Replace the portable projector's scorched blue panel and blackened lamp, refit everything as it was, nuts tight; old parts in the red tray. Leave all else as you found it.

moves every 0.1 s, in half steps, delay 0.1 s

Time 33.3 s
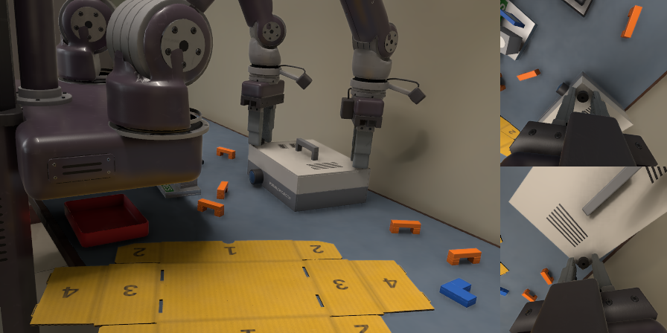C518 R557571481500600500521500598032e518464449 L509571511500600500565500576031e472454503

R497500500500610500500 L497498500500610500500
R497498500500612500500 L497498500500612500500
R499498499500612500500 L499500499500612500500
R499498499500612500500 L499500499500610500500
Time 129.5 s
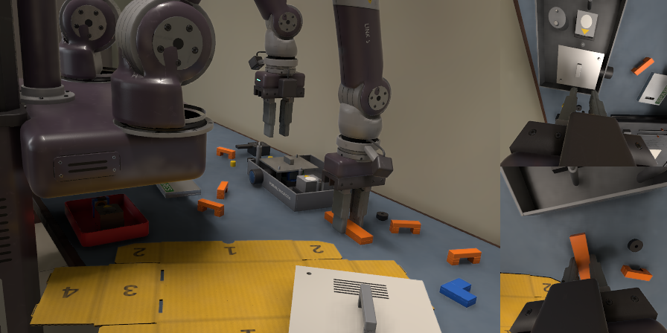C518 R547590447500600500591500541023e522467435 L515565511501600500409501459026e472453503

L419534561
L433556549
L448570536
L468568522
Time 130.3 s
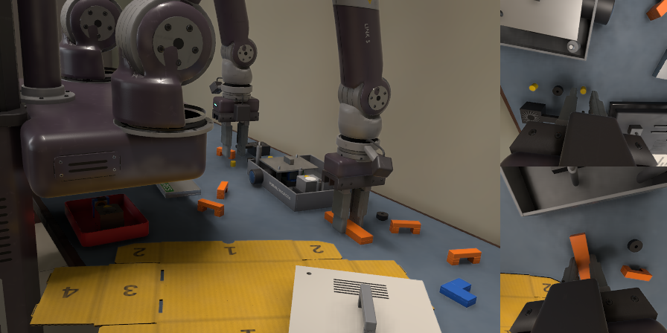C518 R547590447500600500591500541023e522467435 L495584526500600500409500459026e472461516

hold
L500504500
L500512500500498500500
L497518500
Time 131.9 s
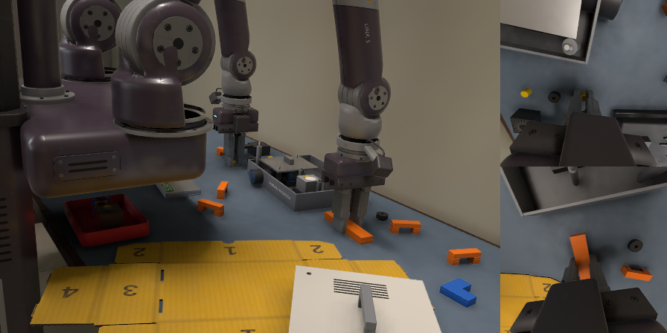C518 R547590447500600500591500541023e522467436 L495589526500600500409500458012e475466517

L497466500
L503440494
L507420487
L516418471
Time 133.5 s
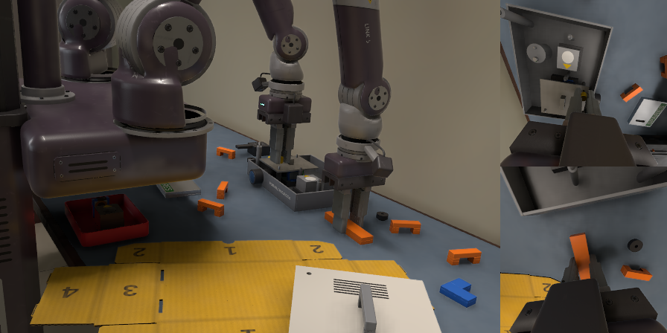C518 R547590447500600500591500541023e522467436 L519575492499600500409499459012e480460493

hold
hold
L497502500
L497506500499500499500
L499510499
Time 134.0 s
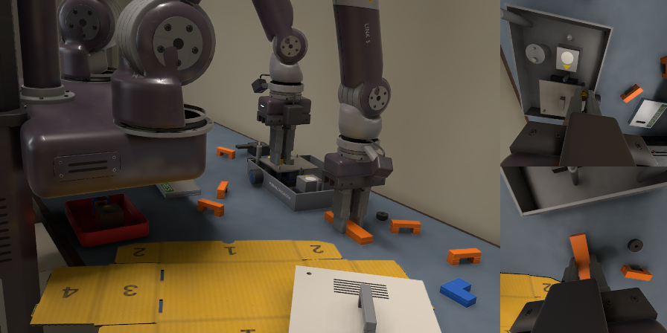C518 R547590447500600500591500541023e522467435 L519576492500600500409500459012e480460493

R499498501 L499510499
L499508501
L499512501
hold
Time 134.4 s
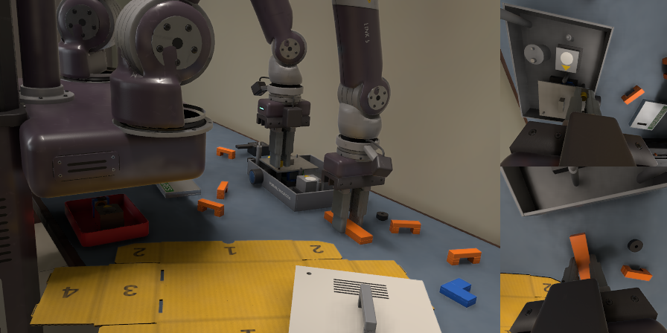C518 R547589447500600500591500541023e523467436 L519577492500600500409500459012e481461493

hold
L499502501
L497494503
hold
L497496500500498500500
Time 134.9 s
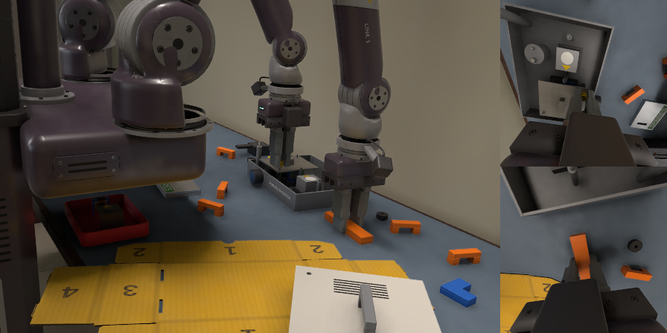C518 R547590447500600500591500541023e522467436 L519577493500600499409500459012e480461493

L499504499
L500508500500500500500
L500508500
L500506500
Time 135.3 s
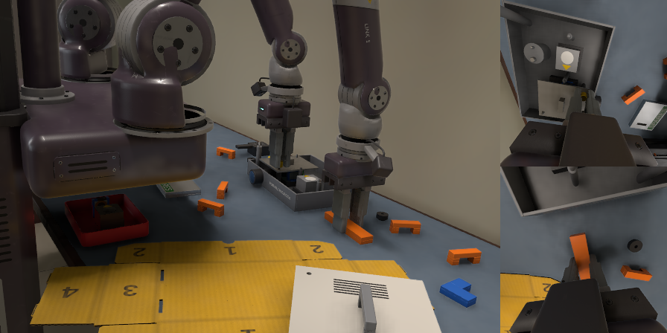C518 R547589447500600500591500541023e522467436 L519577493500600500409500459012e481462493

hold
hold
L500504500
L500508500
L500512500
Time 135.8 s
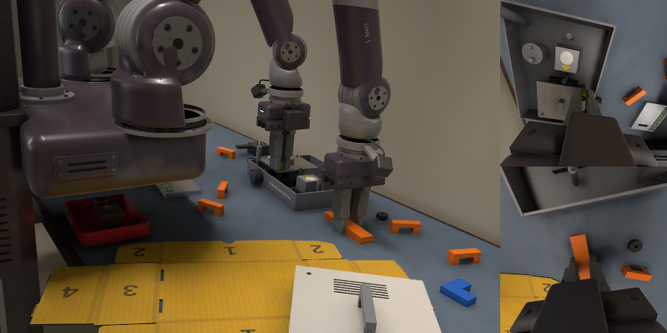C518 R547589447500600500591500541023e522467436 L519578493500600500409500459012e481462493

L500514500
hold
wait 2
L500506500
L500500500
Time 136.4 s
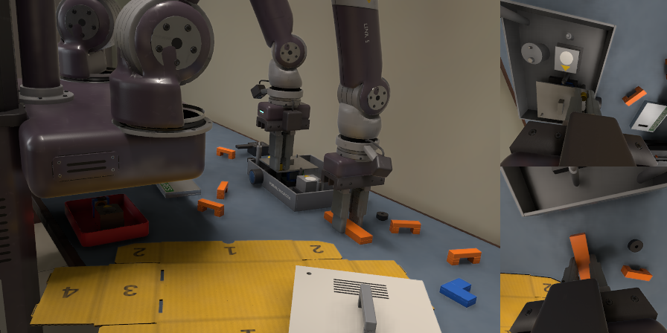C518 R547589447500600500591500541023e523467436 L519579493500600500409500459012e482463493

L500496500
hold
L500494500
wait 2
L500494500500500500514
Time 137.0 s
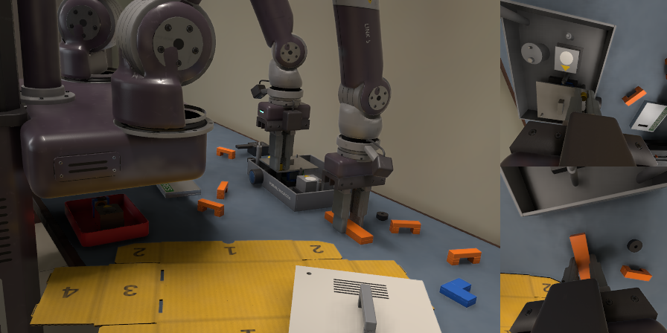C518 R547590447500600500591500541023e522467436 L519579493500600499409499459012e481462493

hold
hold
hold
L496488501
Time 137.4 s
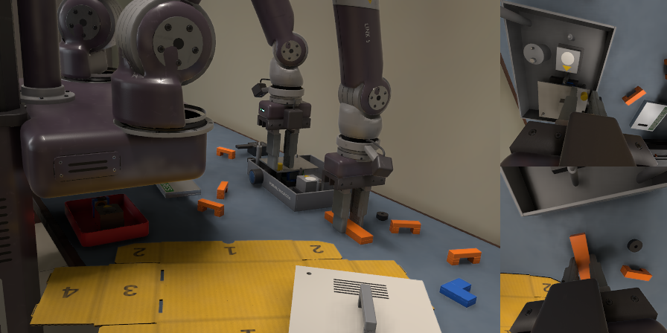C518 R547589447500600500591500541023e522467436 L519578492500600499409499459026e481462493

L496466504
L496452524
L497448552
L496454576
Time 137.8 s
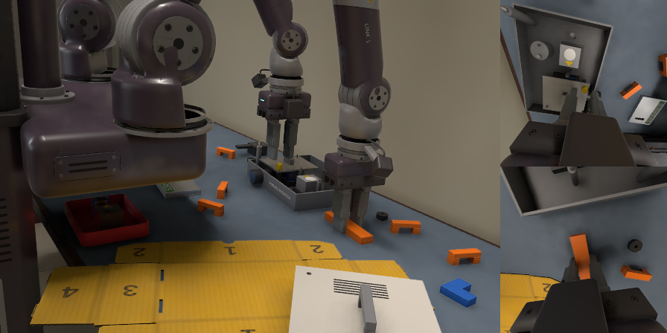C518 R547590447500600500591500541023e522467436 L519572495500600499409500459026e478458495

L493470593
L493490599
L493504602503500500500
L493520599
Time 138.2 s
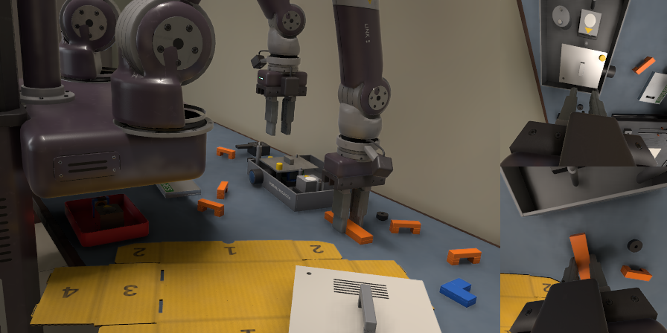C518 R547589447500600500591500541023e522467436 L518565513500600499409499459026e474455504

L495534595
L495548584
L496562565
L497564541
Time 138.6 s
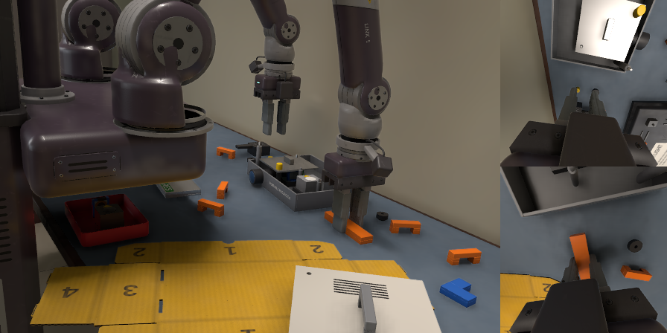C518 R547589447500600500591500541023e522467436 L517572534500600499409499459026e477461516

L498554520
L499538507
L499516501
hold
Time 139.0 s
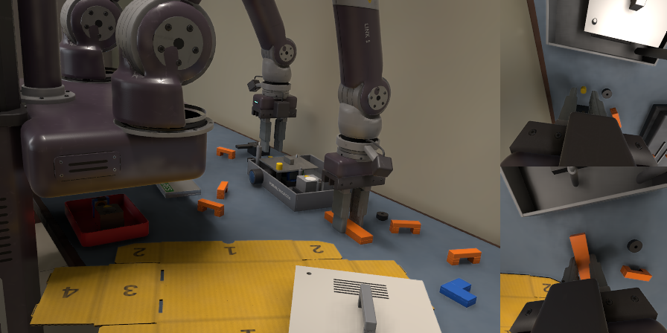C518 R547589447500600500591500541023e522467436 L517584539499600499409499459026e481469522

hold
L499500499
hold
L499500499
L499504499
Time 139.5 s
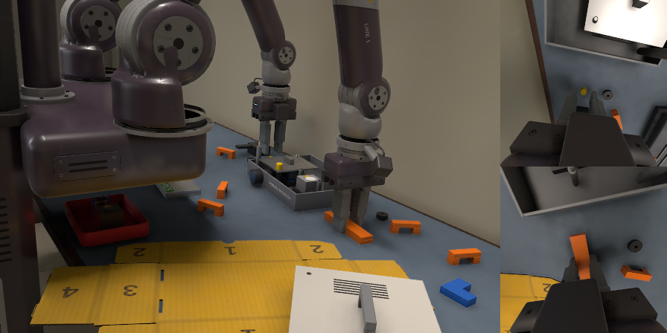C518 R547590447500600500591500541023e522467436 L517584539500600500409500459026e481470522

L497510497
L499516499
L499520499
L499518501
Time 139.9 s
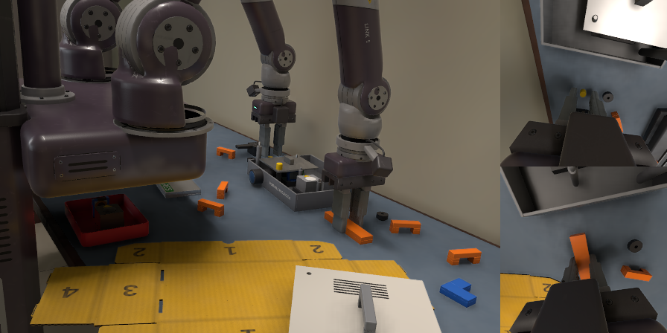C518 R547589447500600500591500541023e522467436 L517587539500600500409500459026e482471522

L500512500
L499506499
hold
hold
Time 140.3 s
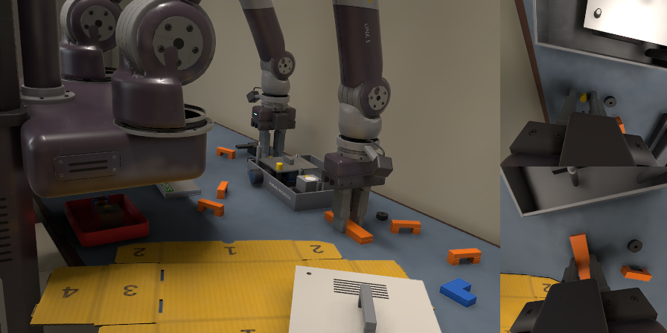C518 R547590447500600500591500541023e522467436 L517590539500600500409500459026e483474522

hold
L500498500501500499474
hold
hold
L497500500
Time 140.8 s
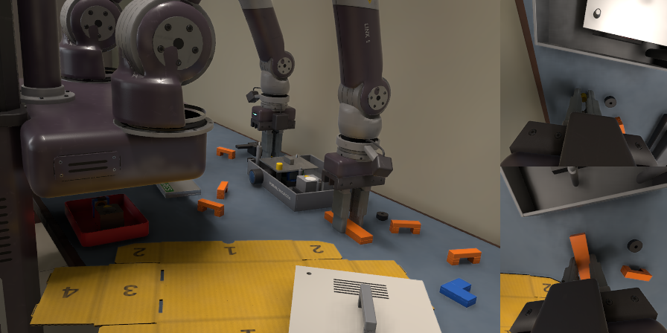C518 R547589447500600500591500541023e522467436 L517590539500600500409500459012e483473522

L499488499
L501468493
L508452480
L518442461499500501500
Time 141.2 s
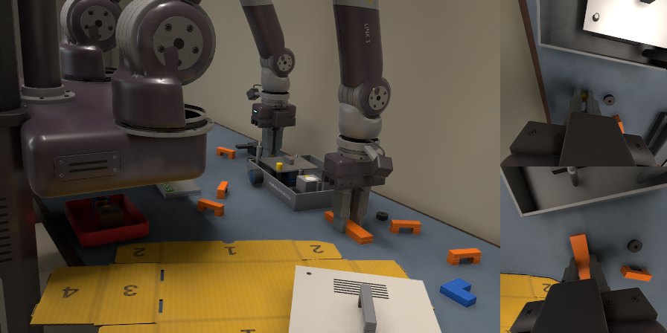C518 R547590447500600500591500541023e522467436 L517587539500600501409501459012e482471521

L529442444
L535448431
L537462427
L537476427
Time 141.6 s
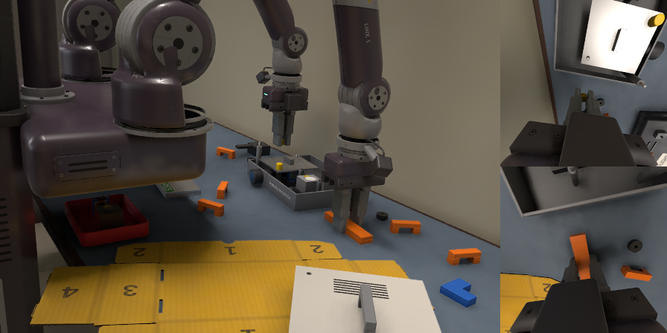C518 R547590447500600500591500541023e522467436 L523575528500600501409500459012e481464513

L530496443
L516518466
L507524484
L501512496499500499500
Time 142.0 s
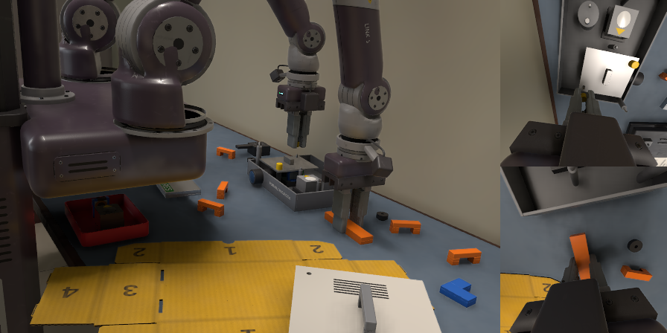C518 R547590447500600500591500541023e522467436 L530574516499600500409500459012e484465506

L499500499
hold
hold
L499502499
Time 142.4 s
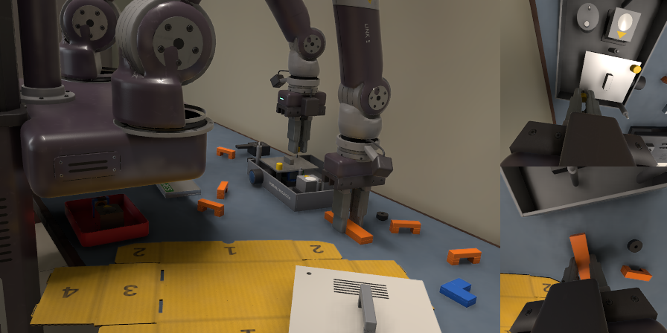C518 R547589447500600500591500541023e522467436 L530576515500600500409500459012e485466506

L499506499
L499510499
L499510499
L500508500
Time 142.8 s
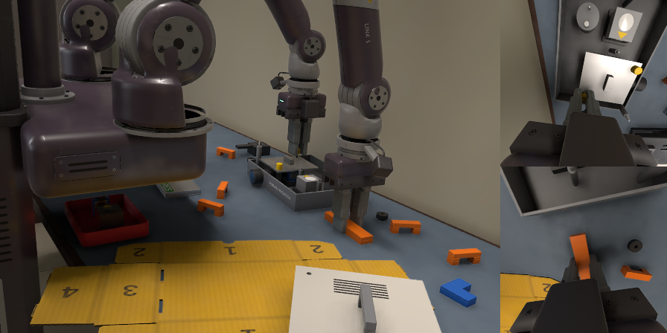C518 R547590447500600500591500541023e522467436 L530577515500600500409500459012e486467506

L497506500
L497502500
hold
hold
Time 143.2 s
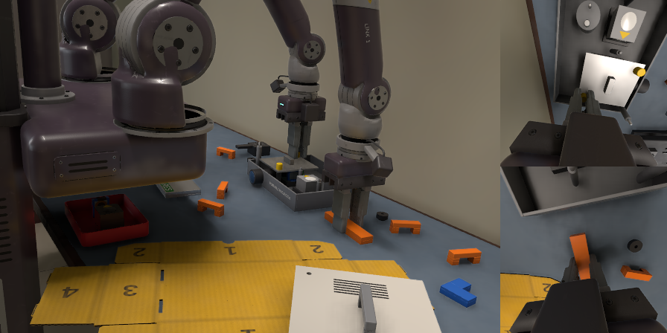C518 R547590447500600500591500541023e522467436 L530579515500600500409500459012e486468506

L497504500
L497508500
L497512500
L497514500
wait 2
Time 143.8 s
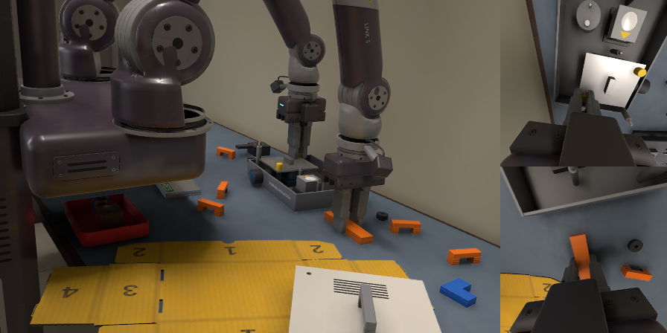C518 R547589447500600500591500541023e523467436 L530579515500600500409500459012e486468506

hold
L497506500
L497500500
L497498500
L497496500
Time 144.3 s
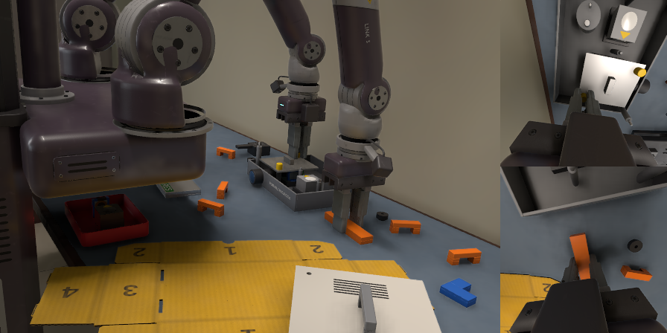C518 R547590447500600500591500541023e522467436 L530579515500600500409500459012e486468506

hold
hold
L497496500500500500540
L497496500500500500540
L497496500500500500540
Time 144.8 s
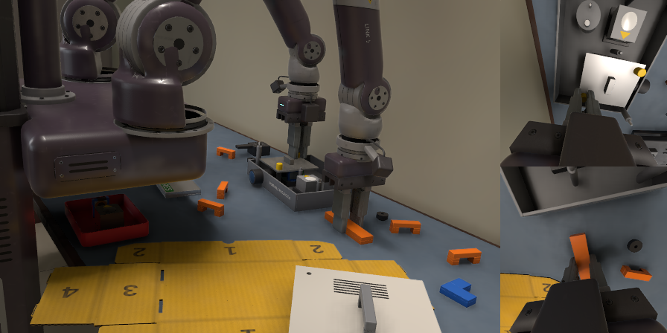C518 R547590447500600500591500541023e522467436 L530579515500600500409500459017e486468506

hold
L500498500
hold
R497486500 L494488506500492500500
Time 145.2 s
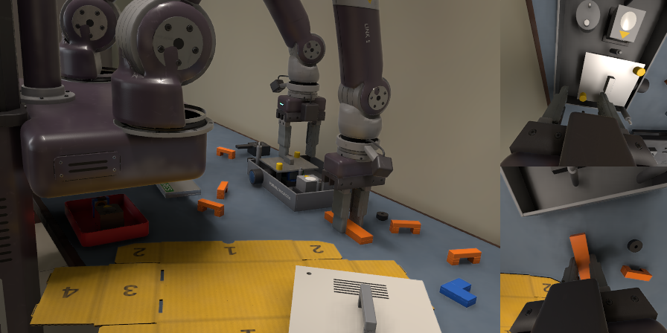C518 R547590447500600500591500541023e522467436 L530579515500600500409500459057e486468506

R497464500 L490470516500480500500
R493442513 L479464536499460499500
R486426531 L467474560500432500500
R478426554 L460488576500416500500
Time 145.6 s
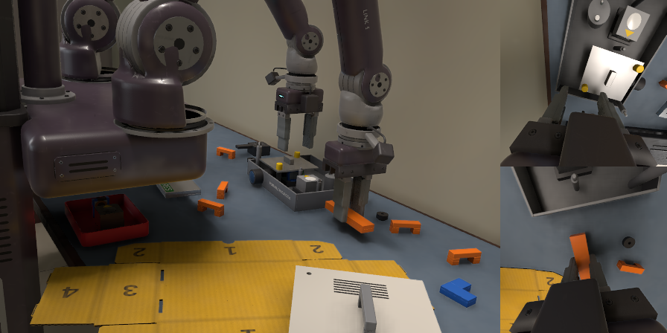C518 R547583448501600500591499541023e519462435 L528574519500600499417500444057e483464508

R470440574 L459498580500412500500
R466460587 L459504580500410500500
R465478594500500503500 L461508579501410501500
R465494594 L459514580501410501500
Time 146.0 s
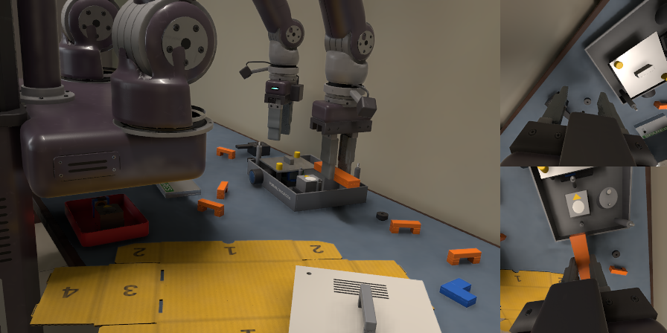C518 R541570463501600499591499541023e509455439 L520573536501600499468499405057e478462517

R468508588 L461520579500412500500
R473522568 L466528564500426500500
R482532541 L477534541501450501500
R493528519 L488528521501472501500
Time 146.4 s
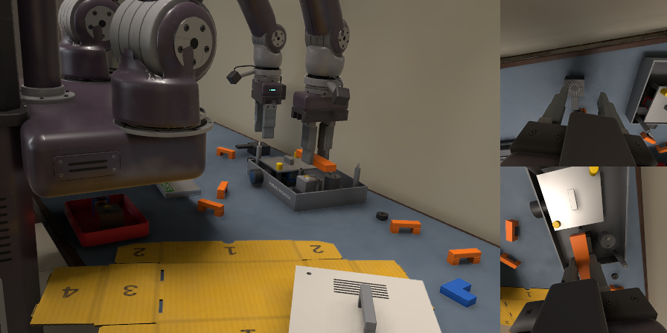C518 R535571481500600499591501540023e506458450 L512577552501600499531499405057e475466527

R497514506 L494512506
hold
hold
L500498500
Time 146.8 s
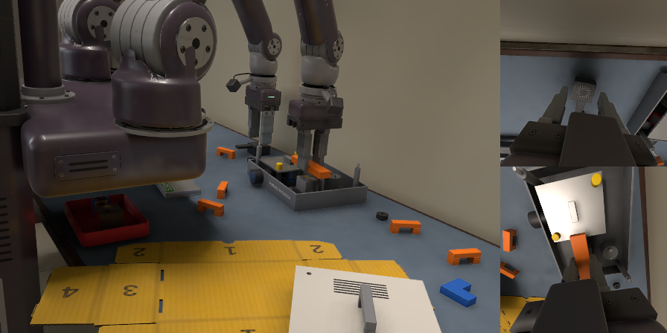C518 R534575484500600499591500541023e507461452 L510581555500600499543499410057e476468530

hold
hold
R500498497
hold
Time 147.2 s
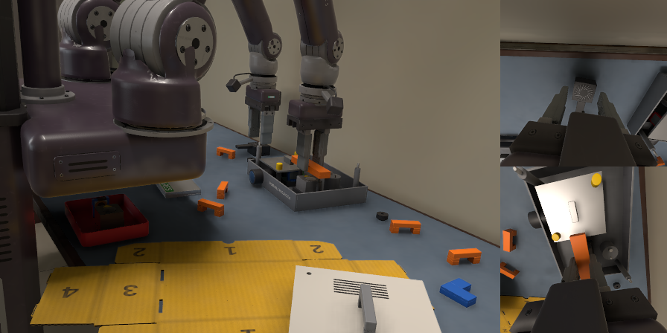C518 R534575484500600499591500540023e507461452 L510581555500600500543499410057e476468530

hold
hold
R500504497 L500506497
R501508496501500501500 L500514497
R501510499 L499524499
